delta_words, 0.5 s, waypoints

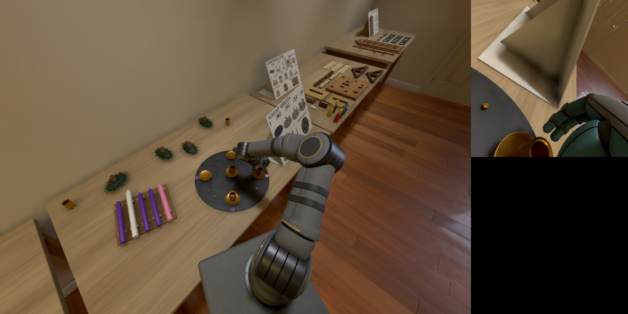R 117 691 552, 0 100 0, 85 0 53, 46, tips 13 10 104, 18 68 105, 4 68 105. Base. Head -22 48. Camera 765, 0 74 67, 100 0 0

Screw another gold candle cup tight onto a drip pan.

R left 9 up 21 away 94 ccw 11 open 3t500498500i500501500m500501500 B500500500
